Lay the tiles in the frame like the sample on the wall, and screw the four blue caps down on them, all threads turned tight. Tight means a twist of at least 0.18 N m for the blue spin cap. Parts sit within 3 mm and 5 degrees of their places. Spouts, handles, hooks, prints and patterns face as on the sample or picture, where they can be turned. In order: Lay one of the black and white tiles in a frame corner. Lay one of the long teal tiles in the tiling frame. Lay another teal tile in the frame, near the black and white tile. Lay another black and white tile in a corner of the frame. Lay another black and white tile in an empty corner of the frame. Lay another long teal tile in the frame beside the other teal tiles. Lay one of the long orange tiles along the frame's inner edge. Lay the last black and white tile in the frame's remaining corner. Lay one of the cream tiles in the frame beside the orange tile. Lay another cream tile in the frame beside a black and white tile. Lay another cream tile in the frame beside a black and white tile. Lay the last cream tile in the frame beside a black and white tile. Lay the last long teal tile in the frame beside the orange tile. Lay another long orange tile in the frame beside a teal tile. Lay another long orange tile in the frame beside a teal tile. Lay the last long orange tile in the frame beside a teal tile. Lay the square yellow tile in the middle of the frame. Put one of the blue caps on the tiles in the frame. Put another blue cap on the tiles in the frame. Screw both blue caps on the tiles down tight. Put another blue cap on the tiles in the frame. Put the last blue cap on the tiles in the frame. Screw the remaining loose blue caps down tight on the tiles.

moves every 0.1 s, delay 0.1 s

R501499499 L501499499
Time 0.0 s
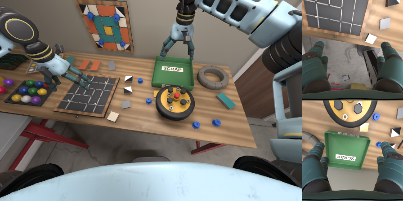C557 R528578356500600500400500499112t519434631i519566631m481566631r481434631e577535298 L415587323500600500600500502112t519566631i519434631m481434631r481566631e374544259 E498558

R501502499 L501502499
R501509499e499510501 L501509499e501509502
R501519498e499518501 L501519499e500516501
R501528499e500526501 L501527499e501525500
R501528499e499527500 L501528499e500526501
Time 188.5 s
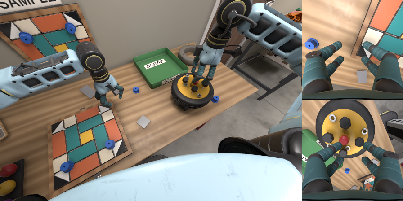C557 R550581328499600500487500401042t518471631i519529631m481529631r481471631e608548287 L453607321500600499436499423042t519529631i519471631m481472631r481529631e392551273 E486557

R584504508500482498500 L522502522501433500500
R582510508500482499500 L522502522500432500500
R575526508500482499500 L522503522500432500500
R566542506500482499500 L522504522501432500500e528502516
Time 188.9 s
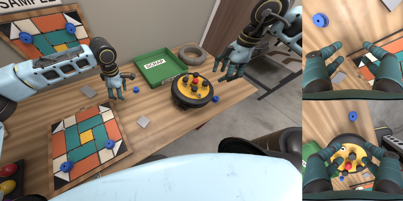C557 R576582331499600500507500400042t518471631i519529631m481529631r481471631e617548271 L460607328500600499504499400042t519529631i519471631m481472631r481529631e400551279 E486557

R552559505501482499500e506502479 L522507522501433500500e529502515
R539568503501482499500 L521509521501433500500
R524568501501483499500 L520511521501433500500
R513563499501485499500 L519512520501432500500
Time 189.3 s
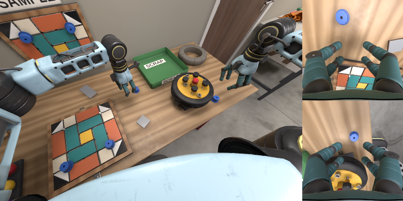C557 R592600333499600499526499403042t518471631i519529631m481529631r481471631e619548262 L468609335500600499570500428042t519529631i519471631m481472631r481529631e409552284 E486557

R506549498501488499500 L519513520501432500500
R502534498501492499500 L519514519501433500500e531506509
R501519498501495499500 L518514517500438500500
R500509498 L516512514500444500500
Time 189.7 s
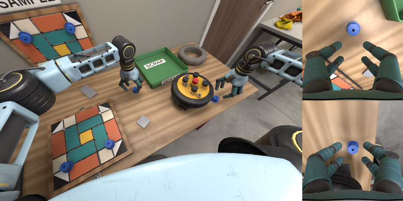C557 R594615333500600499538500407042t518471631i519529631m481529631r481471631e619549261 L474614342500600499600500493042t519529631i519471631m481472631r481529631e419555287 E486557

L511509511501457500500
L507506507501469500500
L504503503501482500500
hold
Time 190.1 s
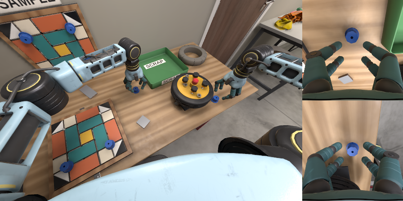C557 R594617332500600500539500408042t518471631i519529631m481529631r481471631e619549261 L478617345500600499592500539042t519529631i519471631m481472631r481529631e426557288 E486557

hold
hold
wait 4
R497499499 L497499498
hold
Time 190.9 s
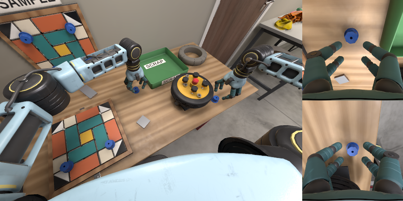C557 R594617332500600500539500408042t518471631i519529631m481529631r481471631e619549261 L478617346500600500590500543042t519529631i519471631m481472631r481529631e427557288 E486557

hold
hold
hold
R500506499 L498507499
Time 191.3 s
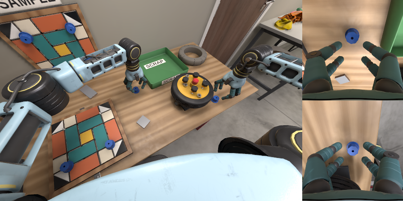C557 R594617332500600500539500408042t518471631i519529631m481529631r481471631e619549261 L478617346500600500590500543042t519529631i519471631m481472631r481529631e426557288 E486557

R501513499 L498514500
R501521499 L497522500
R501524499 L498524500
R501522498 L498522499
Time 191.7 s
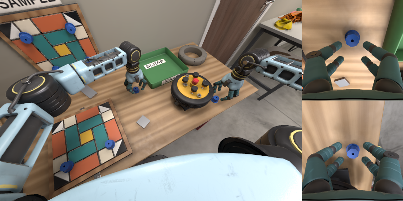C557 R594622333500600500539500408042t518471631i519529631m481529631r481471631e619549262 L477622346500600500590500543042t519529631i519471631m481472631r481529631e427559288 E486557

R500516498t500506500i500494500m500494500r500506500 L499517499t500494500i500506500m500505500r500495500
R500510498t500512500i500488500m500488500r500512500 L499511498t500488500i500512500m500511500r500489500
R499505499t500512500i500488500 L499506498t500488500
R499502499t500503499i500495499m500495499r500505499 Lt500495500i500510500m500509500r500491500
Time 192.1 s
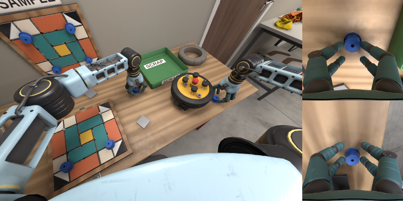C557 R594627332500600500539500408029t518478631i519523631m481522631r481477631e619550263 L477627346500600500590500543028t519521631i519477631m481477631r481523631e428562288 E486557

Rt500510496i500483493m500482493r500518493 Lt500501500i500499500m500504501r500496501
Rt500519491i500470484m500467483r500533483 Lt500497499i500503499m500500501r500500501
Rt500526486i500463475m500458473r500541474 Lt500485495i500519493m500515494r500485494
Rt500518489i500473481r500541474 Lt500475489i500534483m500530483r500470484
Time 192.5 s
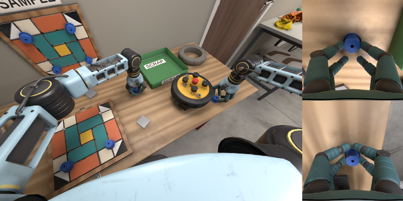C557 R594627333500600500539500408000t518492626i519503624m481520630r481480630e619550263 L477628346500600500590500543027t519520631i519477632m481483631r481518631e428562288 E486557

Rt500511494i500484489m500463478r500537478 Lt500472485i500541476m500535477r500465477
Rt500505497i500492495m500470485r500530485 Lt500475488i500539479m500522486r500478486
Rt500498500i500501500m500479491r500521491 Lt499477490i500537481m500518489r500482489
Rt500492503i500510504m500488496r500512496 Lt499478491i500536482m500517490r500483490
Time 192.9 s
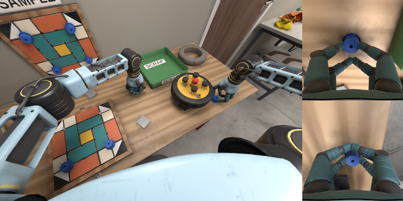C557 R594627332500600500539500408000t518492626i519502623m481519630r481480630e619550263 L477628346500600500590500543023t519517630i519478631m481495626r481505626e428562288 E486557

R499494499t500487505i500518507m500498500r500502500 L499496499t500479491i500535483
R499487499t500489504i500516506 L499490499t500479491i500534483m500516491r500484491
R499472499t500504499i500496498m500481493r500519493 L499479499500502500500t500480492i500533485m500515492r500485492e499487502
R500458499t500520490i500473484m500465481r500535481 L499468498500505500500i500532485m500514492r500486492
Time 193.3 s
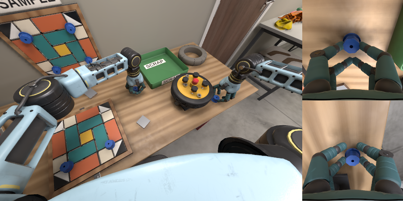C557 R594625332500600500539500408021t518480630i519517629m481521631r481479631e619550263 L477626346500600500590500543023t519517630i519478631m481495626r481505626e427562288 E486557

R500442499t500527486i500464476m500458473r500542473 L499461498500510500500t500481492
R500431499t500519489i500473481 L500459498500513500500i500531486m500513493r500487493
R499424498t500511494i500484490m500462476r500538477 L500466499500513500500
R499422498t500505498i500493496m500469484r500531484 L500475499500510500500t500482493i500530487
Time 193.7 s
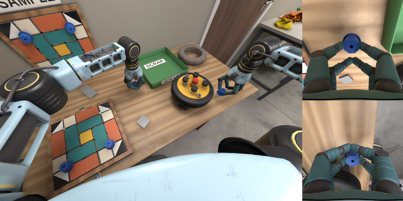C557 R594607333500600500539500408000t518492625i519502622m481519630r481480630e619548260 L477614346500600500594500534023t518517631i519478631m481495626r481506627e426556288 E486557

R499427498t500498501i500501501m500477490r500522491 L499485499500506500500m500512494r500488494
R499436498t500492503i500509504m500487495r500513495
R499451498t500487505i500518507m500497499r500503499
R499466499t500488504i500517506m500498499r500503499
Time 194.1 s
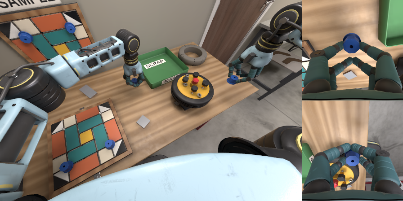C557 R594585333500600500539500408002t518488627i519506624m481520630r481479630e619547261 L477610346500600500596500527023t518517631i519478631m481495627r481506627e426553289 E486557

R499480499t500503499i500497499m500481493r500519493
Rt500520491i500474485m500465482r500535482 Lt500483494i499529488m500511494r500489494
Rt500527485i500464476m500458473r500542473
Rt500519489i500473481
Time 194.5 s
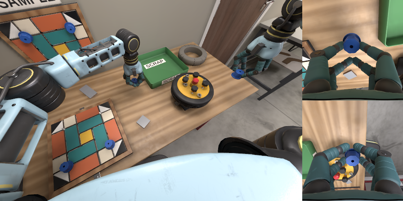C557 R594579333500600500539500408000t518491626i519503623m481519630r481480630e619547264 L477609346500600500596500527024t518518631i519478631m481495627r481506627e426553289 E486557

Rt500510494i500485490m500462477r500538477 Li499528488
Rt501504498i500493496m500469484r500531484 Lt500483494i499527489m500510495r500490495
Rt500498501i500501501m500477490r500523490 Lt500484494i499527489m500509495r500491495
Rt500492504i500510505m500487496r500513496 Li499526490m500508496
Rt500487505i500519507m500497499r500503499 Lt500485495i499526490r500492496 B500501500
Rt500490504i500516506m500496499r500504499 Li499526490 B499503500
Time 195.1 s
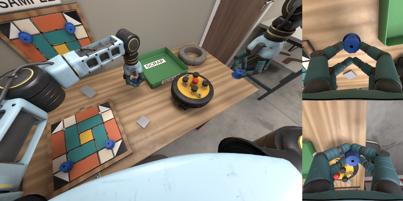C557 R594579333500600500539500408003t518487627i519506624m481520631r481480630e619547264 L477609346500600500596500527024t518518631i519478631m481495627r481506627e426553289 E486557

R499499498t500506498i500493497m500477491r500523491 Li499525490 B499504500
Rt500522489i500471483m500462479r500538479 Li499525490m500507496r500493496 B498505500
Rt500526486i500465477m500458473r500542473 Lt500485495i498524491m500507497r500493497 B498506500
Rt500517490i500476483 Lt501486495i498524491m500506497r500494497 B498507500
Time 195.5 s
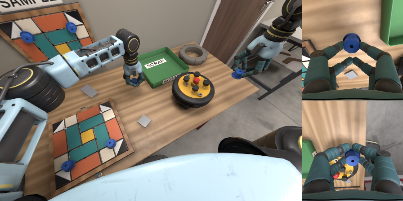C557 R594579332500600500539500408000t518492625i519503623m481519631r481480630e619547264 L477609346500600500596500527024t518518631i519478631m481494627r481506627e426553289 E486557

Rt500509495i500486491m500463477r500537478 Li498523491 B498507500
Rt500503499i500494497m500470485r500529485 Li498523491 B498508500
Rt500497501i500503501m500479491r500521491 Li498523491r500494497 B497509500
Rt500491504i500511505m500489496r500511496 Li498523491m500505497 B497510500
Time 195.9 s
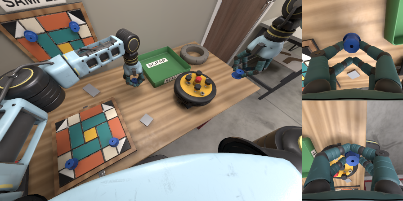C557 R594579332500600500539500408000t518491625i519502622m481519631r481480630e619547264 L477609346500600500596500527024t519518631i519478631m481494627r481506627e426553289 E486557

Rt500486505i500519507m500498499r500502499 Li498523491 B497510500
Rt500490504i500515506m500496499r500504499 Lt499487495i498523491 B497510500
Rt500507497i500492497m500477491r500523491 Lt499486495i498523491m500506497 B497510500
Rt500523489i500470483m500462479r500538479 Li498524491m500507497 B497510500
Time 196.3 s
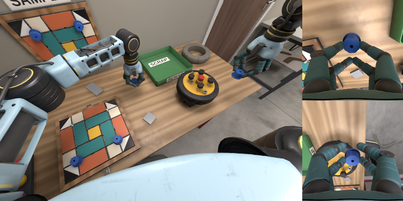C557 R594579332500600500539500408022t518479630i519517629m481521631r481479631e619547264 L477609346500600500596500527024t519518631i519478631m481494627r481506627e426553289 E486557

Rt500526486i500465477m500458473r500542473 Li498524491r500493497 B497510500
Rt500516491i500476483 Li498524491 B497510500
Rt500509495i500486491m500463478r500537478 Li498524491 B497510500
Rt500503499i500494497m500470485r500529486 Li498524491 B497509500
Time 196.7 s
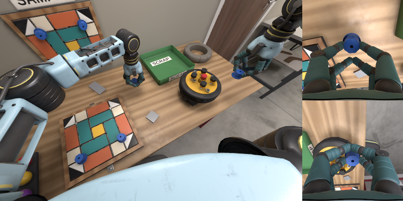C557 R594579332500600500539500408000t518492625i519502622m481519630r481480630e619547264 L477609346500600500596500527024t518518631i519478631m481494627r481506627e426553289 E486557

Rt500497501i500503501m500479491r500521491 Li498523491m500506497r500494497 B497508500
Rt500491504i500511505m500489496r500511496 Li498523491 B498507500
Rt500486505i500519507m500498499r500502499 Li498523491 B498507500
Rt500490504i500514506m500495499r500504499 Li498523491 B498506500
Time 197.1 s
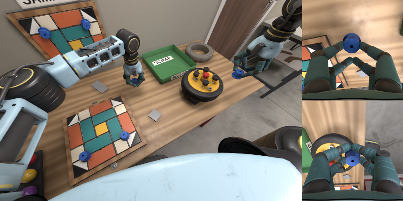C557 R594579333500600500539500408010t518484628i519510626m481520631r481479630e619547264 L477609346500600500596500527024t518518631i519478631m481494627r481506627e426553289 E486557

Rt500507497i500492496m500477491r500523491 Li498523491 B499505500
Rt500523489i500470482m500462479r500538479 Li498523491 B499503500
Rt500526486i500465476m500458473r500542473 Li498523491 B499502500
Rt500516491i500476484 Li498523491
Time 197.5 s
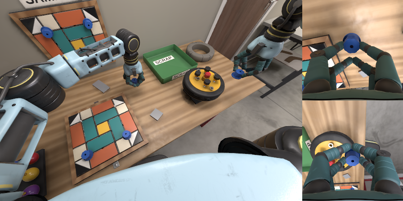C557 R594579332500600500539500408000t518492625i519503623m481519631r481480630e619547264 L477609346500600500596500527024t518518631i519478631m481494627r481506627e426553289 E486557

Rt501509496i500486492m500463478r500537479 Li498523491 B499505500
Rt501503499i500494498m500470485r500529486 Lt501487495i497523491 B496513500
Rt500497501i500503501m500479491r500521491 Li497523491 B495518500
Rt500491504i500511505m500489496r500511497 Li497523491 B496513500
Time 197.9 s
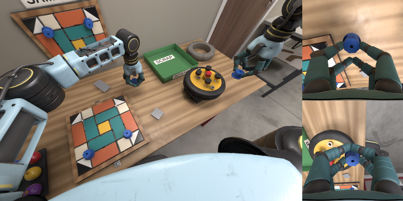C557 R594579332500600500539500408000t519491626i519502623m481519631r481480630e618547263 L476610346500600500596501527024t519518631i519478631m481494627r481506627e425553288 E486557

Rt500487505i500519507m500498499r500502500 L498499497t500486495i497523491
Rt500490504i500515506m500495499r500504499 Li497524491m500507497r500493497
Rt500507497i500492496m500477491r500523491 Li497524491
Rt500523489i500470482m500462479r500538479 Li497524491
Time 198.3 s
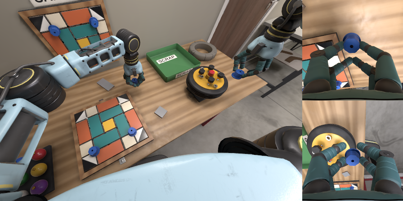C557 R595579333500600500539500408022t519479630i519517629m481521631r481479631e619547264 L477610346500600500596500527024t519518631i519478631m481494627r481506627e426553289 E486557

Rt500526486i500465476m500458473r500542473 Li497524491
Rt500516491i500476484 Li497524491r500494497
Rt500509495i500486491m500463478r500537478 Li497523491m500506497
Rt500503499i500494497m500470485r500530485 Li497523491
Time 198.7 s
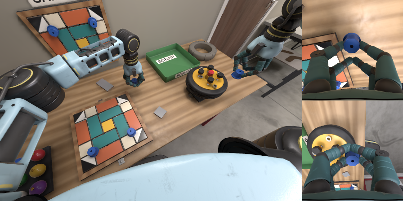C557 R594579332500600500539500408000t519492625i519502622m481519631r481480631e619547264 L477609346500600500596500527024t519518631i519478631m481494627r481506627e426553289 E486557

Rt500497501i500503501m500479491r500521491 Li497523491
Rt500491504i500511505m500489496r500511496 Li497523491
Rt500486505i500519507m500498499r500502499 Li497523491
Rt500490504i500514506m500496499r500505499 Li497523491
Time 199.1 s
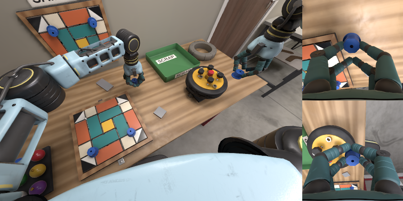C557 R594579332500600500539500408004t519487627i519507625m481520631r481479631e618547264 L477610346500600500596500527024t519518631i519478631m481494627r481506627e426553288 E486557

Rt500507497i500492496m500477490r500523490 Li497523491
Rt500523489i500470483m500462479r500538479 Li497523491
R499499499500499500500t500526486i500465477m500458473r500542473 L499499498i497523491
R493499498500495500500t500516491i500476484 L495499495i497523491
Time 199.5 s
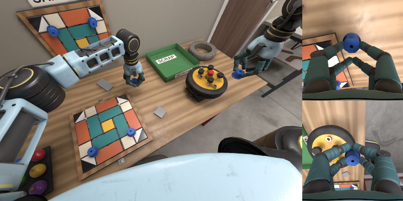C557 R594579332500600500539500408000t519492625i519503623m481519630r481480630e619547264 L477610346500600500596500527024t519518631i519478631m481494627r481506627e426553289 E486557

R485499497500489500500t500508496i500488493m500465480r500535480 L489499490500499500500i497523491
R470500495500477500500t500502499i500497498m500473487r500527487 L477497480500497500500i497523491
R455500493500465500500t500496502i500505503m500482493r500518493 L466495471500495500500i497523491
R438501491500452500500t500490504i500514505m500492497r500508497 L453493461500494500500t500487495i497523491
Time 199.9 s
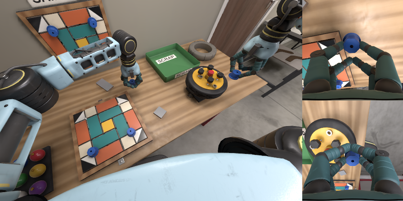C557 R589579332500600500552500415000t519491625i519502623m481520630r481480630e618547265 L473609343500600500596500529024t519518631i519478631m481494627r481506627e421553288 E486557

R425501489500444500500t500487505i500518507m500498499r500502499 L443491453500493500500i497523491e433495469
R417501488500439501500t500495502i500508503m500490497r500510497e482505542 L437492447499493500500i498523491
R414502488500437501500t500511495i500485493m500472488r500528488e475505547 L435494444499492500500i498523491
R413506488500435501500t500525487i500466479m500459475r500541475 L435497442499492500500i498524491m500507497
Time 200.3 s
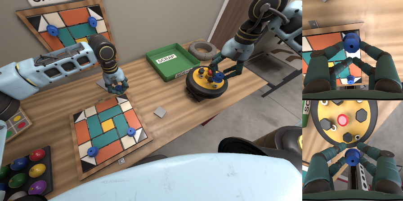C557 R567579330501600500591499459019t519481630i519516628m481520630r481479630e615549274 L456606330500600501594500535024t519518631i519478631m481494627r481506627e401552279 E486557

R414512487500435501500t500523487i500468478m500458473r500542473 L434502442499492500500t500486495i498524490r500493496
R415519487500435501500t500513492i500481486 L435508443498492500500i498524490
R416524488500435501500t500507496i500489493m500465480r500535480 L437515445498492500500i498524490
R416528488500435501500t500501500i500497498m500473487r500527487 L444521451498493500500i498524490
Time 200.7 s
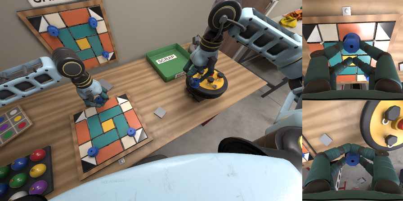C557 R540584327501600500596499528000t519492625i519502622m481519630r481480630e606551291 L436608313500600501590499543024t519518631i519478631m481494627r481506627e382552262 E486557

R417529488500435501500t500495503i500506503m500482493r500518493 L452523458499493501500i498524490m500507496
R417530488500435501500t500489504i500515506m500492497r500508497 L465520468i498525490
R418531488500435501500t500487504i500519507m500498499r500502499e432512534 L476515478499496501500i498525490
R418531489500435501500t500501500i500501500m500481493r500519493 L487509487499498500500i498525490
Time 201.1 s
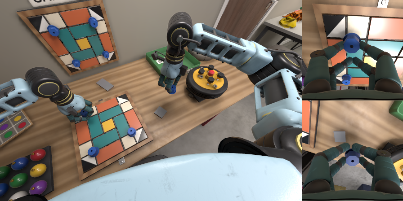C557 R514593325501600500555500583008t519485628i519509626m481520630r481479630e589556306 L421614301500600501587500549024t519518631i519478631m481494627r481506627e373554243 E486557

R418531489500435501500t500517492i500478487m500465482r500535482 Lt500485495i498525490m500508496r500492496
R418530489500435501500t500526487i500465477m500458473r500542474 Li498526490
R418529489500435502500t500519490i500473482 Li498526489
R417528489500435502500t500510495i500485491m500462477r500538477 Li498525489
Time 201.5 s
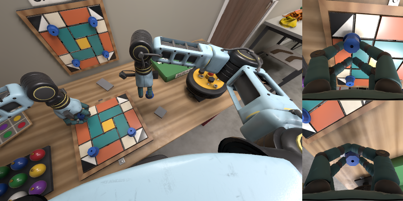C557 R489602322501600499488501599000t519492625i519502622m481519630r481480630e566559314 L419616299500600500586500551024t519518631i519478631m481494627r481506627e372554239 E486557

R419526489501436502500t500504498i500494497m500469484r500531484 Li498525490
R426526489501440502500t500498501i500502501m500477490r500523490 Li498525490m500507497r500493497
R437524491501447502500t500492503i500510504m500487495r500513495 Lt500485495i498524490
R453520493501459502500t500487505i500519507m500497499r500503499 Li498524490
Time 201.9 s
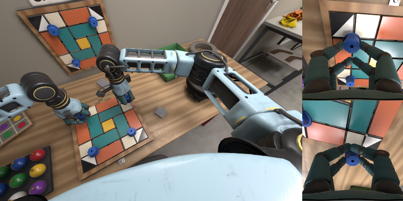C557 R464610319501600499428501570000t519490626i519503623m481520630r481480630e542560315 L419616299500600500586500551024t519518631i519478631m481494627r481506627e372554239 E486557

R468515496501471501500t500493503i500510505m500490497r500510497 Li498524491
R483509498501483501500t500509496i500489495m500473488r500527488 Lt500486495i498524491
Rt500524487i500468479m500459474r500541475 Li498523491m500506497r500494497
R498501500t500523487i500468478m500458473r500542473 Li498523491
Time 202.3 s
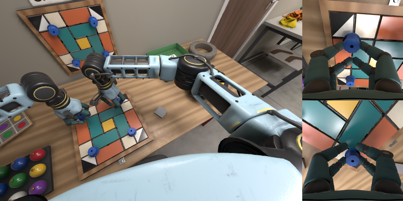C557 R453615318501600500410501543000t519491625i519503623m481520630r481480630e529561311 L419616299500600500586500551024t519518631i519478631m481494627r481506627e372554239 E486557

Rt500513493i500481486r500541474 Li498523491
Rt500507497i500489494m500465481r500535481 Li498523491
Rt500501500i500497499m500473487r500527487 Li498523491
Rt500495503i500506503m500482493r500518493 Li498523491
Rt500489505i500514506m500491498r500508498 Li498523491
R502500499t500486505i500519507m500498500r500502500 Li498523491
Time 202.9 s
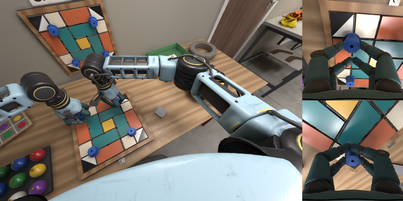C557 R453615318500600500409500542000t519490626i519503623m481520630r481480630e529561311 L419616299500600500586500551024t519518631i519478631m481494627r481506627e372554239 E486557

R503500499t500500499i500499500m500481493r500519493 L503499500i498523491
Rt500517491i500478487m500465481r500535481 Li498523491
R503499500t500526486i500466477m500457472r500542473 Li498523491
Rt500519490i500474482m500458473 Li498523491
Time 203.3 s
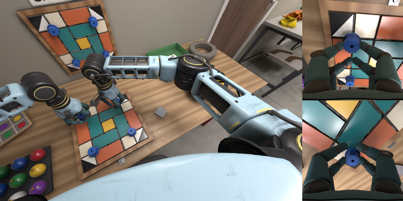C557 R453615318500600500409500542006t519487627i519509626m481520631r481480631e529561311 L419616299500600500586500551024t519518631i519478631m481494627r481506627e372554239 E486557

Rt500511495i500485490m500461476r500539476 Li498523491
Rt500505498i500493496m500468483r500532483 Li498523491
Rt500499502i500501501m500476490r500524490 Li498523491
Rt500493504i500509505m500486495r500514495 Li498523491
Rt500487505i500518507m500496499r500504499 Li498523491
Rt500487504i500518506m500497499r500502499 Li498523491
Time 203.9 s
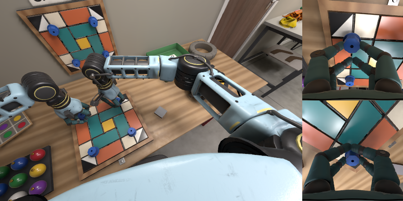C557 R453615318500600500409500542000t519490627i519504623m481520631r481480631e530561311 L419616299500600500586500551024t519518631i519478631m481494627r481506627e372554239 E486557

Rt500501499i500499499m500482493r500517493 Li498523491
Rt500518491i500476486m500466482r500534482 Li498523491
R502500499500498500500t500527485i500464476m500458472r500542473 L501500499i498523491
R503502500500494500500t500520489i500472481m500459473 L502502500500498500500i498523491
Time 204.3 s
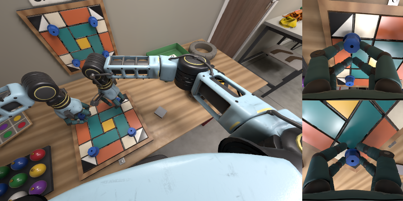C557 R453615318500600500409500542000t519491625i519504623m481519630r481480630e530561311 L419616299500600500586500551024t519518631i519478631m481494627r481506627e372554239 E486557

R504505501500490500500t500511494i500484490m500460475r500540475 L502505500500497500500i498523491
R504507501500487500500t500505498i500492496m500468483r500533483 L502507500500496500500i498523491
R504508500500488500500t500499501i500500501m500476489r500525489 L502508500500496500500i498523491
R503508499500491501500t500493504i500509505m500485495r500515495 L502507500i498523491
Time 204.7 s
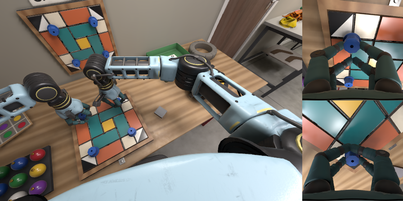C557 R454617319500600500406500535000t519492625i519502622m481519630r481480630e530561311 L420617299500600500585500553024t519518631i519478631m481494627r481506627e372555240 E486557

R502507499t500487505i500517507m500495499r500505499 L502506500i498523491
R501505499t500490504i500515506m500494499r500506499 L501504499i498523491
Rt500506498i500493497m500476490r500524490 L501503499i498523491
Rt500522489i500472482m500461477r500539478 Li498523491
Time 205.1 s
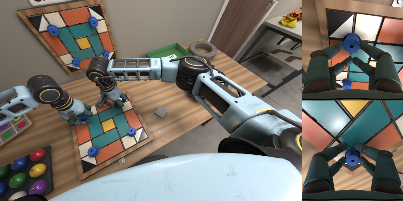C557 R454619319500600500404500527017t519481629i519514628m481521631r481479631e531562312 L420619299501600500584500555024t519518631i519478631m481494627r481506627e372555240 E486557

Rt500525486i500467477m500458472r500542473 Li498523491
Rt500515491i500478485m500458473 Li498523491
Rt500508496i500488493m500463479r500536479 Li498523491
Rt500502499i500496498m500471486r500528486 Li498523491
Rt500496502i500504502m500480492r500520492 Li498523491
Rt500491504i500512505m500488496r500511496 Li498523491
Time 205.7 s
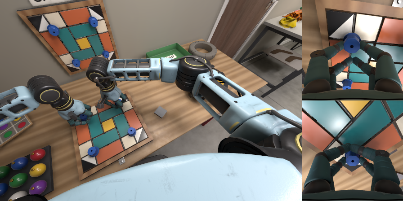C556 R454619319500600500404500527000t519490626i519503622m481520630r481480630e531562312 L420619299500600500584500555024t519518631i519478631m481494627r481506627e372555240 E486557

Rt500491504i500513506m500490497r500509497 Li498523491
Rt500489504i500516506m500497499r500503499 Li498523491
Rt500489503i500516505m500503501r500497501 Li498523491
Rt500490502i500514504m500505501r500495501 Li498523491
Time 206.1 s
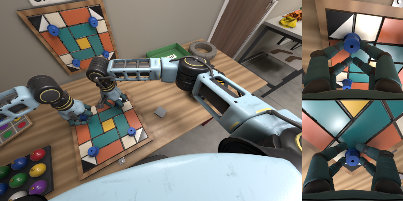C556 R454619319500600500404500527020t519480630i519516628m481521630r481479630e531562312 L420619299500600500584500555024t519518631i519478631m481494627r481506627e372555240 E486557

Rt500494501i500509502m500505501r500495501 Li498523491
Rt500498500i500504501m500504500 Li498523491
Rm500502500r500498500 Li498523491
Rt500501500 Li498523491
R502500501 Li498523491
R502500503i500499500 Li498523491
